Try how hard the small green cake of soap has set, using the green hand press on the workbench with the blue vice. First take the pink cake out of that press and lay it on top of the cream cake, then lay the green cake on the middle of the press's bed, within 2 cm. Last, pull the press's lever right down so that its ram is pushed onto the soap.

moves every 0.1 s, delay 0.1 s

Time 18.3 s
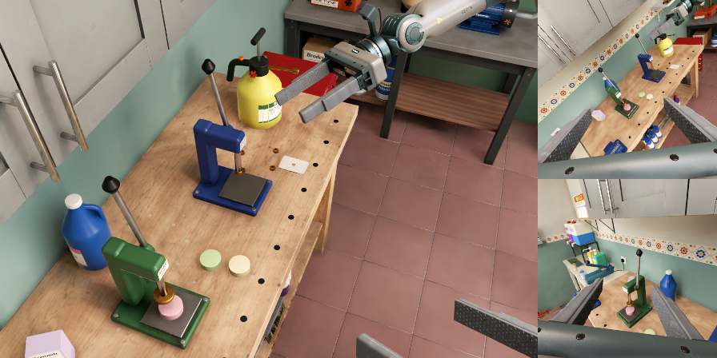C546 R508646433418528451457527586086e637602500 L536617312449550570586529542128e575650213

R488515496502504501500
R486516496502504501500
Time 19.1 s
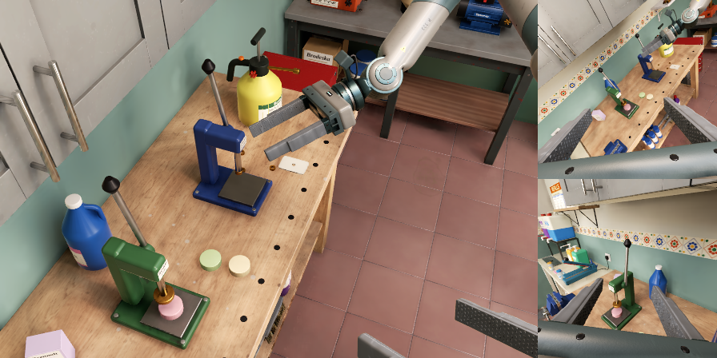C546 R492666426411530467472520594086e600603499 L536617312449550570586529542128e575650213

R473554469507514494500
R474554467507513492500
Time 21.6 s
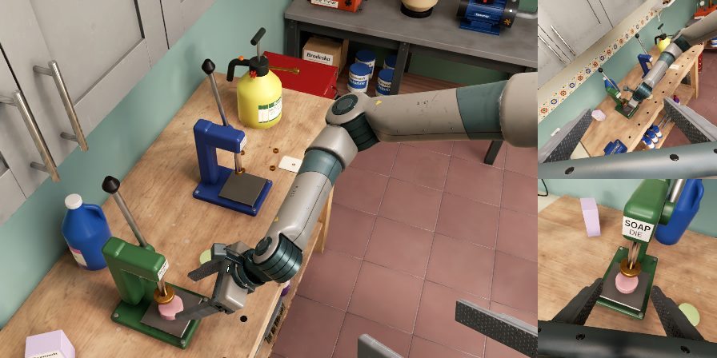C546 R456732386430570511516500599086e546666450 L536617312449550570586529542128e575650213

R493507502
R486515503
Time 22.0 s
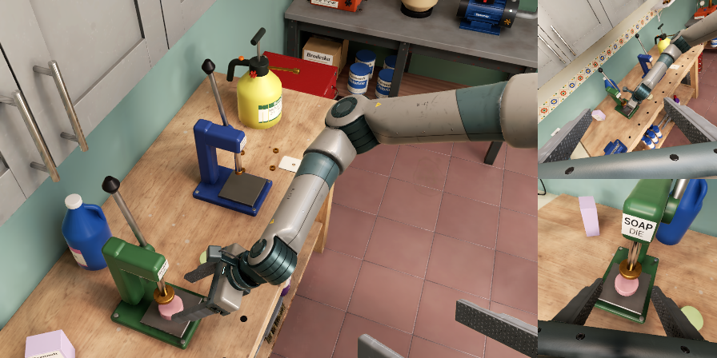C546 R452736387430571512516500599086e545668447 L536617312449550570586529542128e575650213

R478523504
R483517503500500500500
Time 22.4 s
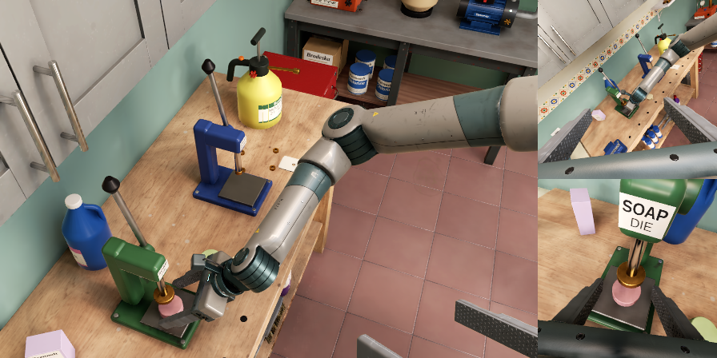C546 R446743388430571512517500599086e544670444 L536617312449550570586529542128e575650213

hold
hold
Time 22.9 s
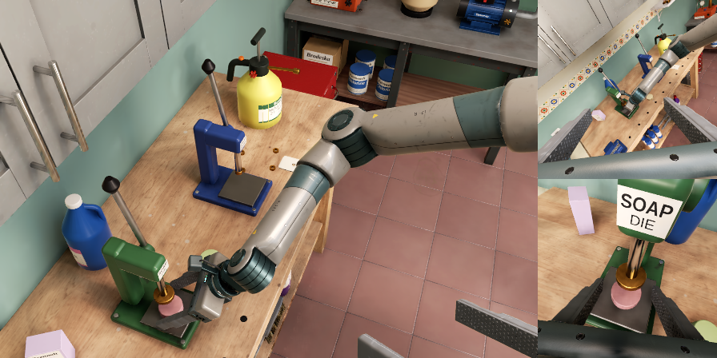C546 R444744388430571512517500599071e543670442 L536617312449550570586529542128e575650213

R501498499500500500460
R501498499500500500490
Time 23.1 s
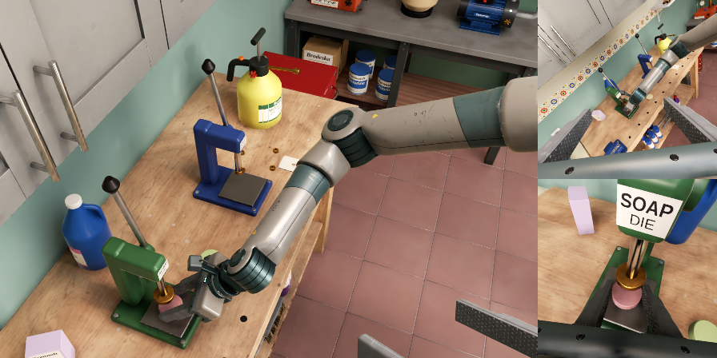C546 R444744388430571512517500599051e543670442 L536617312449550570586529542128e575650213

R501498499500500500490
R501498500500500500490
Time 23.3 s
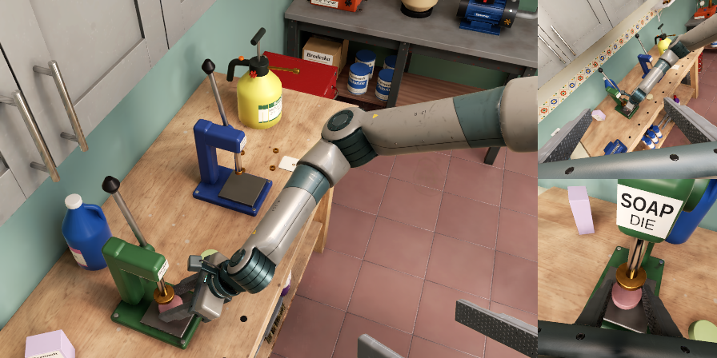C546 R444744388430571512517500599051e543670442 L536617312449550570586529542128e575650213

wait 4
R502494499
R505490499
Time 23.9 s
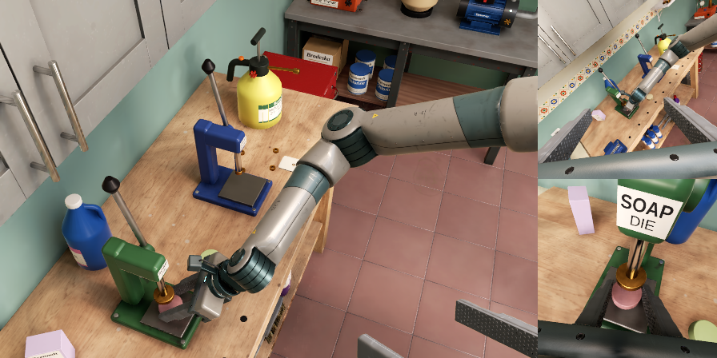C546 R444744388431571512517500599051e543670443 L536617312449550570586529542128e575650213

R515487497
R526487496
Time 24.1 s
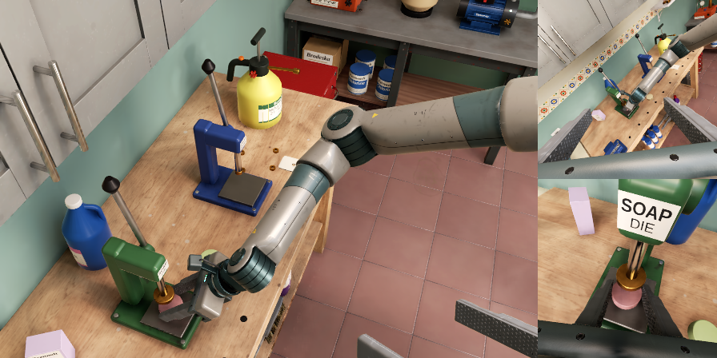C546 R445742388431571512517500599051e543669444 L536617312449550570586529542128e575650213

R539486494
R546483496
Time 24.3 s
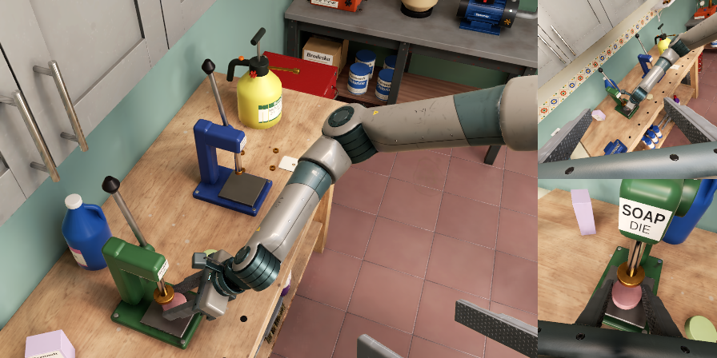C546 R450740387430571512517500599051e545669446 L536617312449550570586529542128e575650213

R551478505
R552474515
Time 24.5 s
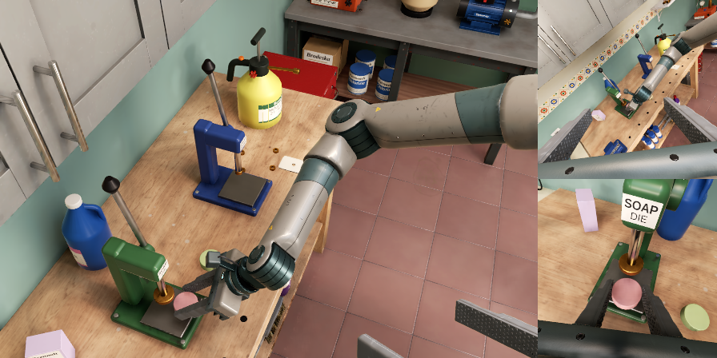C546 R458738386430571512517500599051e548669451 L536617312449550570586529542128e575650213

R550473528
R546477537
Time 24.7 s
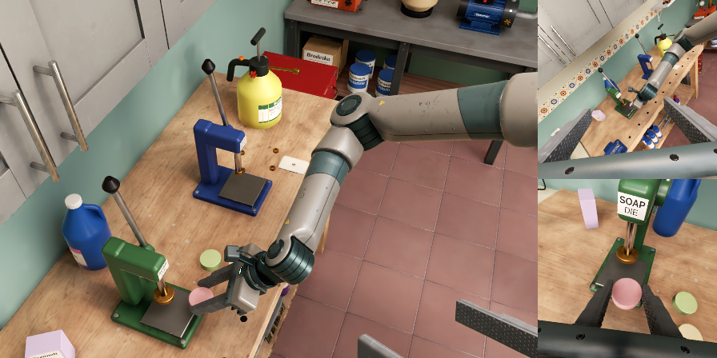C546 R466733389430571512517500599051e551666457 L536617312449550570586529542128e575650213

R536484541
R527491540
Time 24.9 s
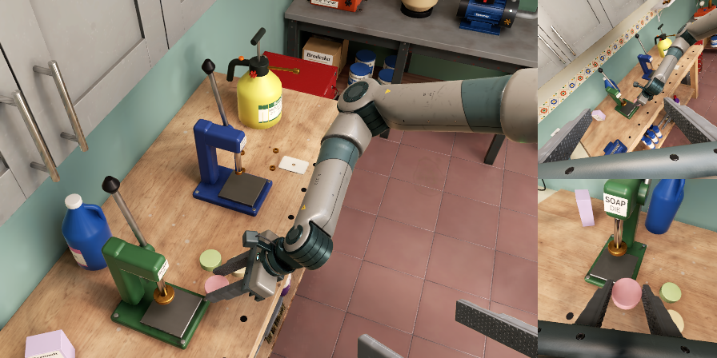C546 R474729396430571512517500599051e556662465 L537617312449550570586529542128e575650213

R517496532
R511499523
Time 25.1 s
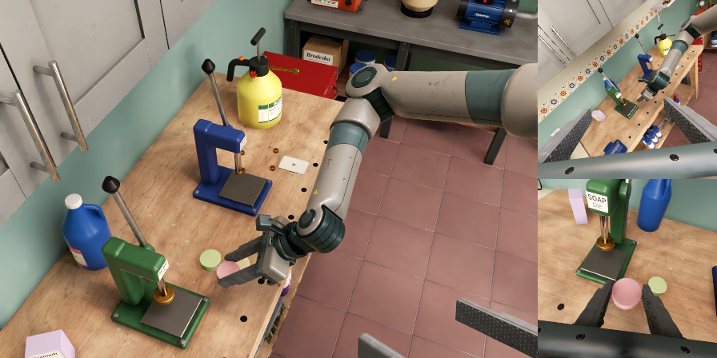C546 R478728402430571512517500599051e560659470 L537617313449550570586529542128e575650213

hold
R503499505
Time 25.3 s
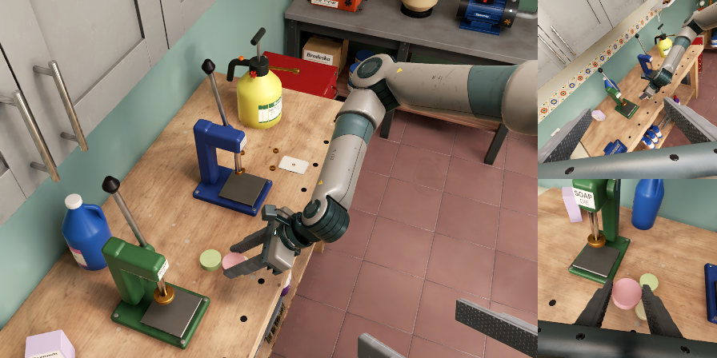C546 R479728406430571512517500599051e561658472 L536617312449550570586529542128e575650213

hold
hold
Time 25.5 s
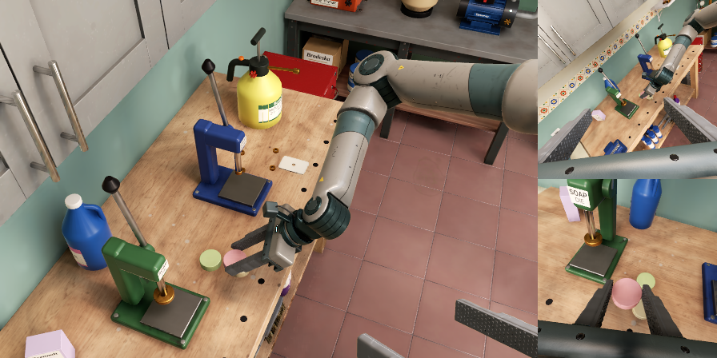C546 R480728407431571512517500599051e562657473 L536617312449550570586529542128e575650213

hold
R503499505
R504502511
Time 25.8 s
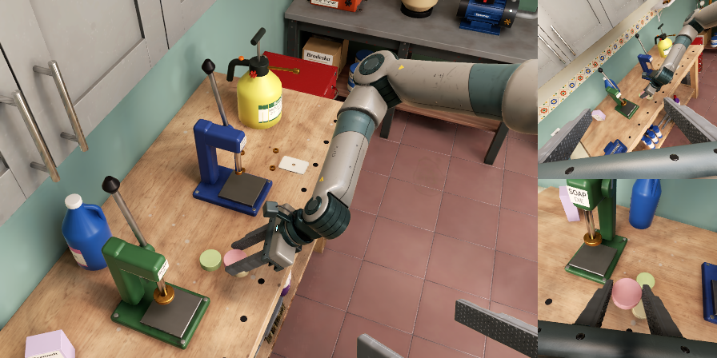C546 R480728407431571512517500599051e562657473 L536617312449550570586529542128e575650213

R506509521
R506516527501500501500
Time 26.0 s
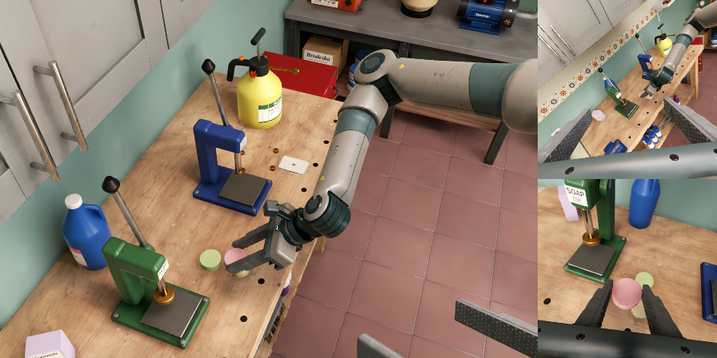C546 R480729408431571512517500599051e562656474 L536617312449550570586529542128e575650213

R504526528
R501533523
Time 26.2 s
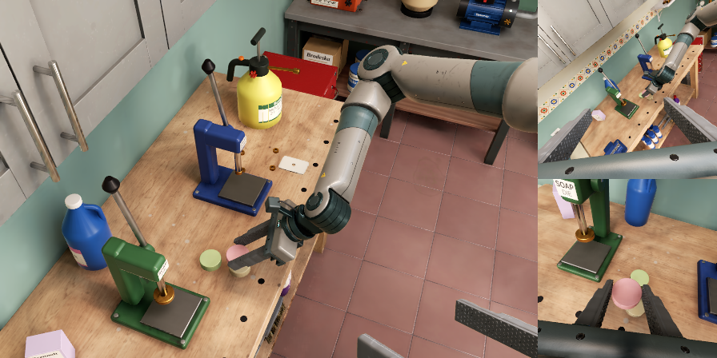C546 R481732414430571512517500599051e566655477 L536617312449550570586529542128e575650213

R499535515
R498531507
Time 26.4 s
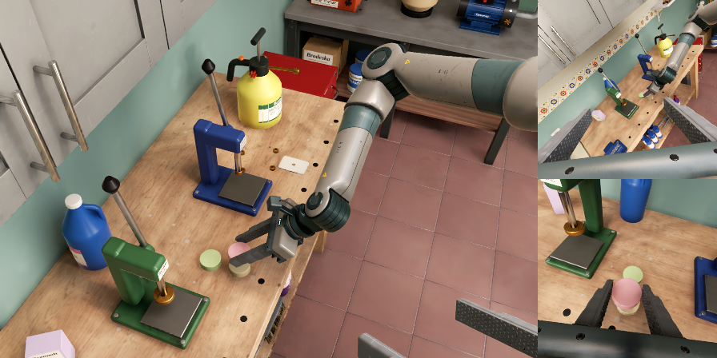C546 R481738418430570512517500599051e567657477 L537617313449550570586529542128e575650213

R499523501
R500516500
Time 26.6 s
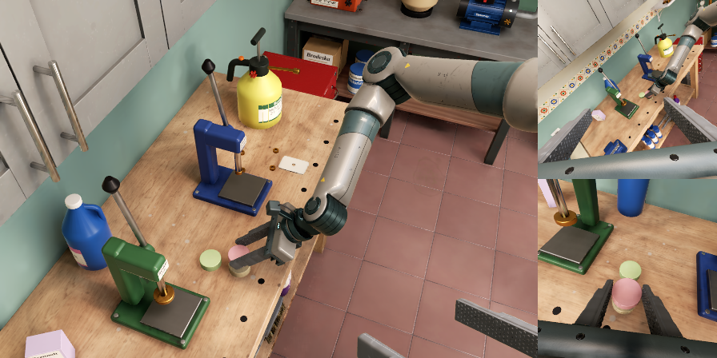C546 R480744419430570512517499599051e567659476 L536617312449550570586529542128e575650213

R501509499
R501503500500500500518
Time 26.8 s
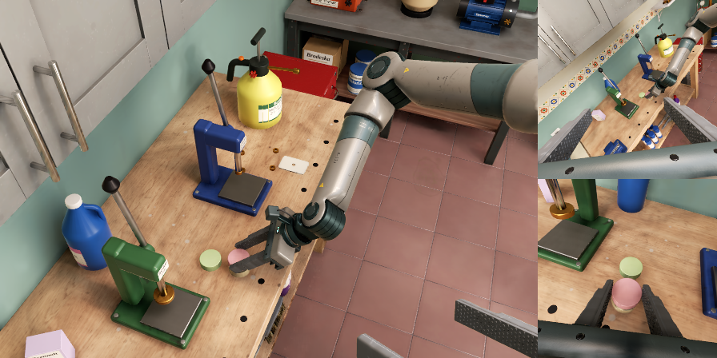C546 R480746419430570512517499599051e567660475 L536617312449550570586529542128e575650213

hold
hold
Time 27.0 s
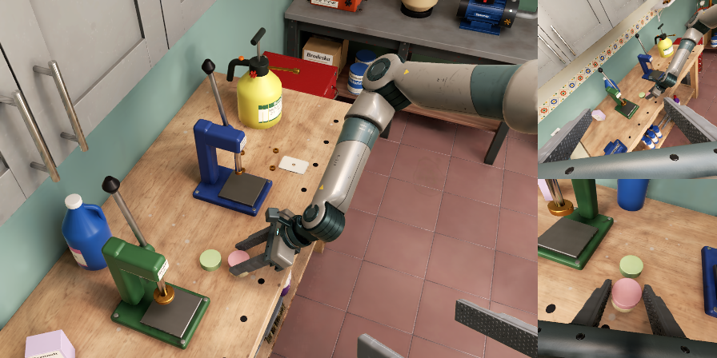C546 R480747419430570512517499599069e567660475 L536617312449550570586529542128e575650213

hold
hold
hold
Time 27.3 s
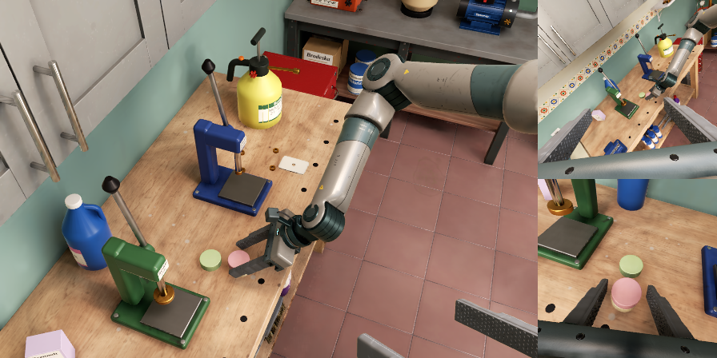C546 R480747419430571512517499599069e567660475 L536617312449550570586529542128e575650213

R505495498
R509490496499500500500
R517483495
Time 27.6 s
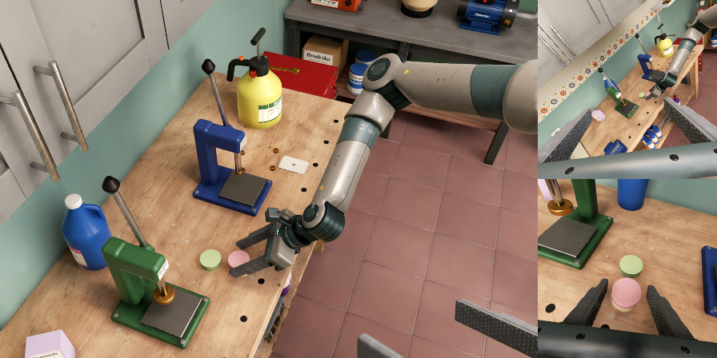C546 R481747419430571512517499599069e567660475 L536617312449550570586529542128e575650213

R522476495
R523472496
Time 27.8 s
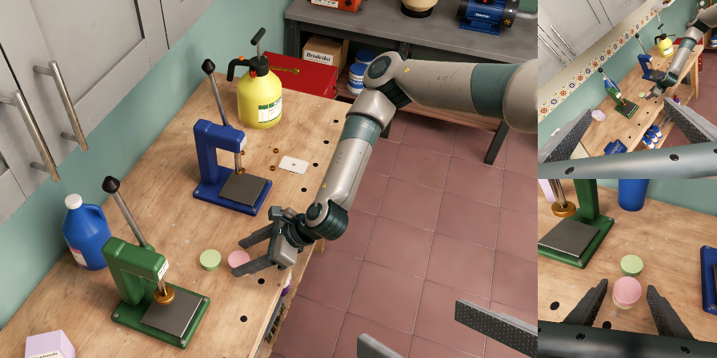C546 R484744418430571512517500599069e569658477 L536617312449550570586529542128e575650213

R517470499500501499507
R505472501500501497500
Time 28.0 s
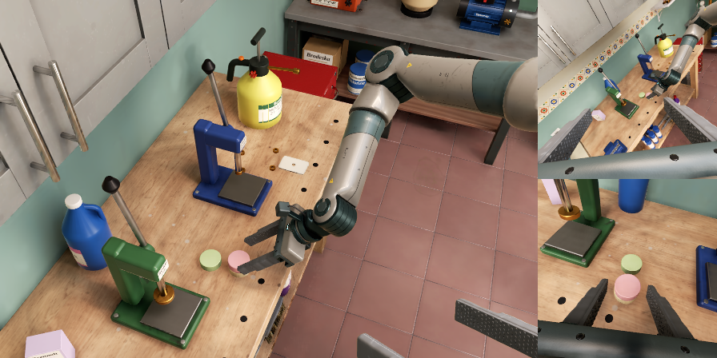C546 R487739418430571512517500599069e570656479 L536617312449550570586529542128e575650213

R493476504500501496513
R480487506499501496500
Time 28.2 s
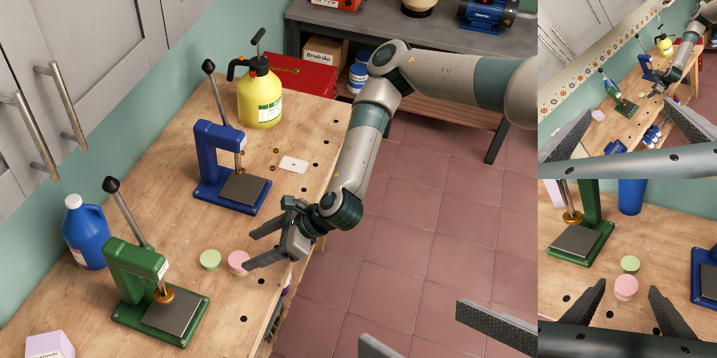C546 R488735418432572512518500598084e569653480 L537617312449550570586529542128e575650213

R472498507
R469510506e486503490
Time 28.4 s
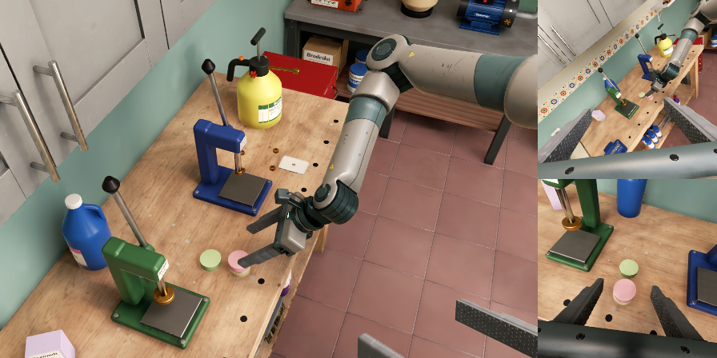C546 R486733419433573512518500598084e568652480 L536617312449550570586529542128e575650213

R471518504500500499500e487509487
R478519503e489510488
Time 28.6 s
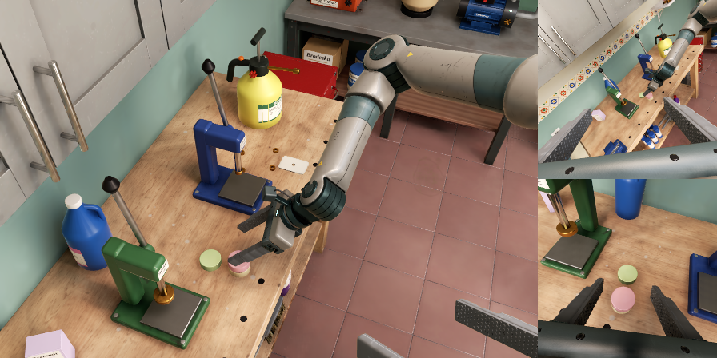C546 R480734420434574512519501598084e567652479 L536617312449550570586529542128e575650213

R485515502
R493508501
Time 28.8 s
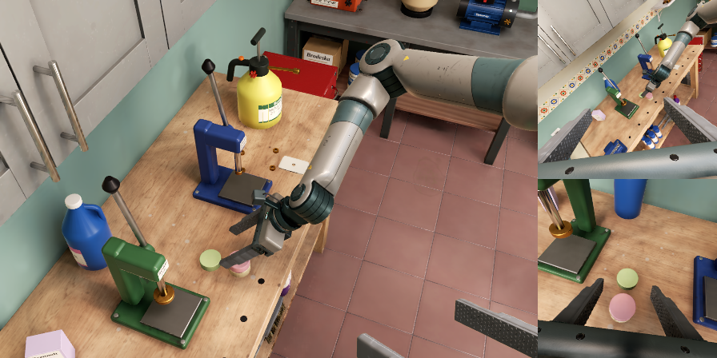C546 R475738421434575512518500598084e565654477 L536617312449550570586529542128e575650213

L502499499
hold
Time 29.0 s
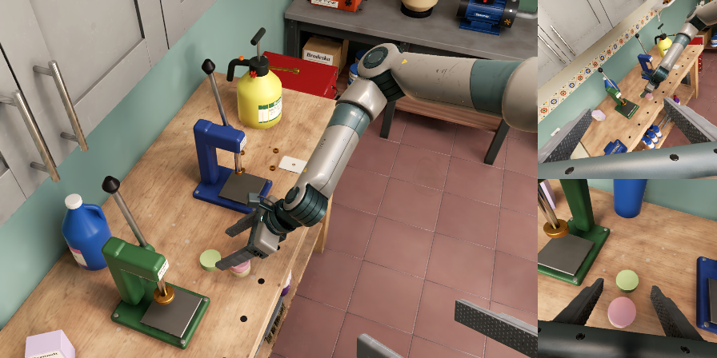C546 R473740421435575512518500598084e564655475 L536617312449550570586529542128e575650213

R501499500
hold
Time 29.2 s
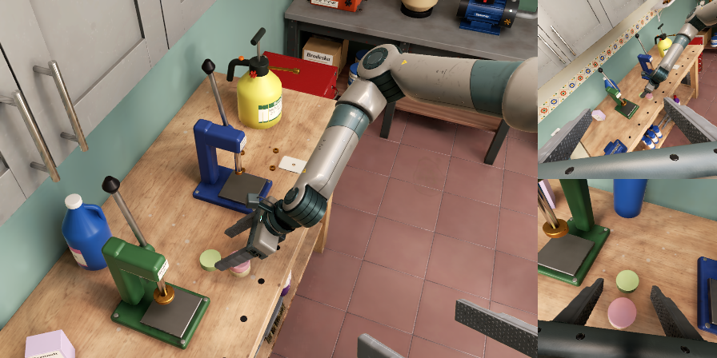C546 R473740421434575512518500598084e564655475 L536617312449550570586529542128e575650213

hold
R498502500
R493507501
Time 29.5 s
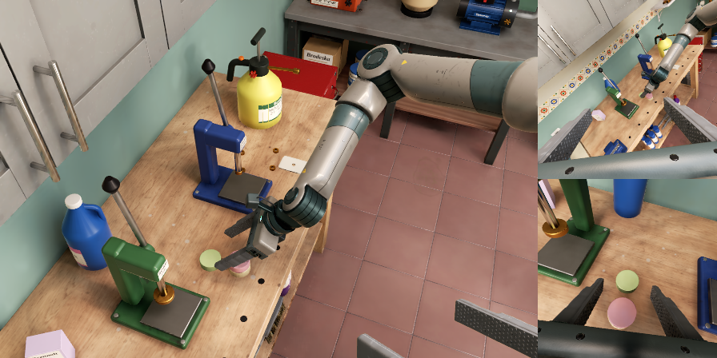C546 R473740421434575512518500598084e564655475 L536617312449550570586529542128e575650213

R486515503500499501500
R481521504
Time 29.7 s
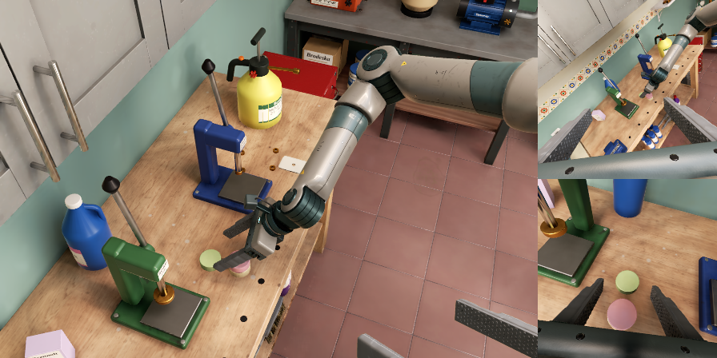C546 R471743422434574512518500598084e563656474 L536617312449550570586529542128e575650213

R479524504
R481522503
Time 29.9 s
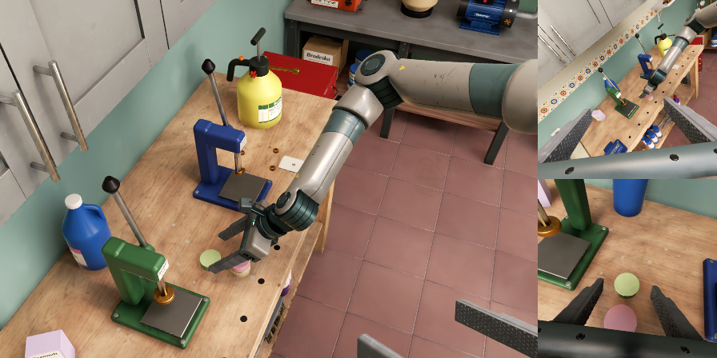C546 R467747422434574512518500598084e562659472 L536617312449550570586529542128e575650213

R485517503
R490511502
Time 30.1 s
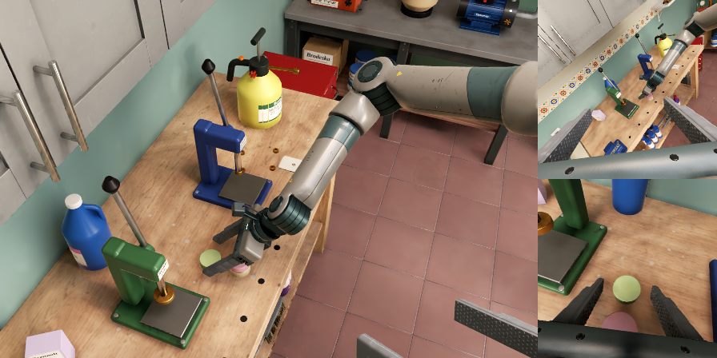C546 R464751423434574511518500598084e561661470 L536617312449550570586529542128e575650213

R494506501
hold
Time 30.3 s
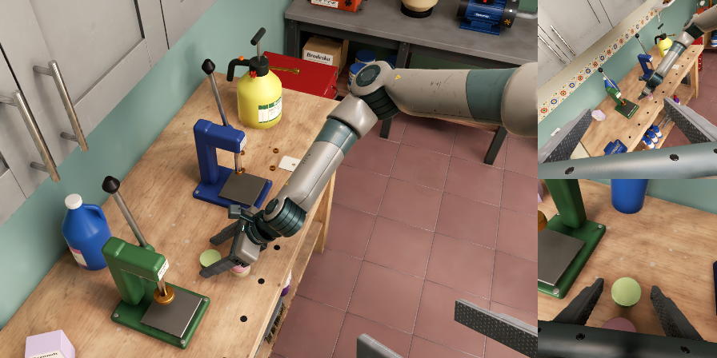C546 R463752424434574512518500598084e560661469 L536617312449550570586529542128e575650213

hold
R501498500501500500460
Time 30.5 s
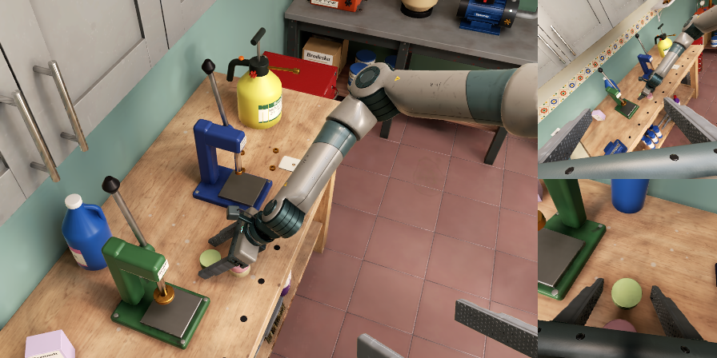C546 R462753423434574511517500598084e560662469 L536617312449550570586529542128e575650213

R501498500501500500460
R502498499500500500460
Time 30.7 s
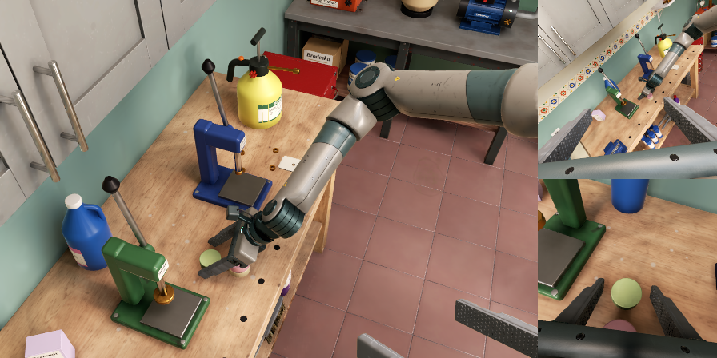C546 R462753424434574512517500598066e560662469 L536617312449550570586529542128e575650213

R502499499500500500460
R501499499500500500490
R501499500500500500490
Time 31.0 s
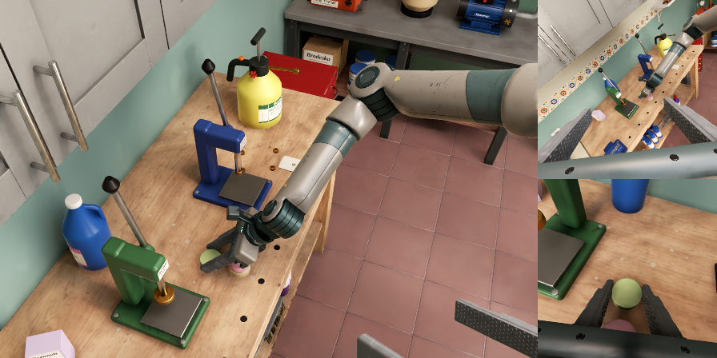C546 R462753423434574512517500598051e560662469 L536617312449550570586529542128e575650213

R501498500500500500490
hold
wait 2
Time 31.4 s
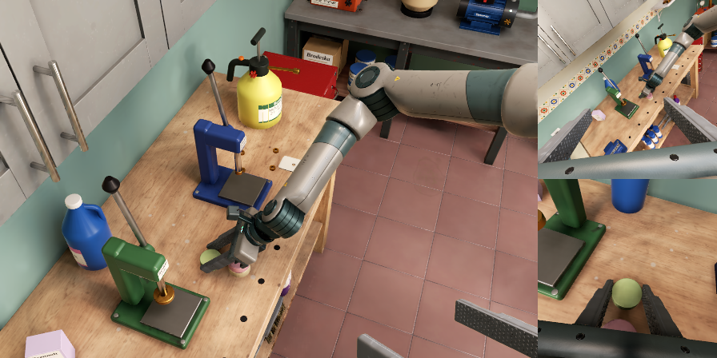C546 R463753424434574512517500598051e560662469 L536617312449550570586529542128e575650213

hold
R501494499
R502487498500501500500
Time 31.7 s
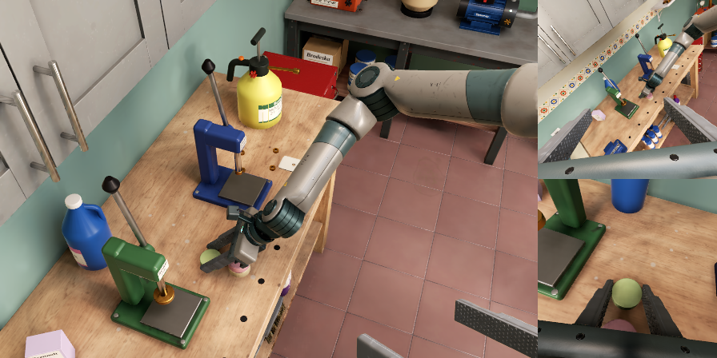C546 R463753424434574512517500598051e560662469 L536617312449550570586529542128e575650213

R504477498
R505467497
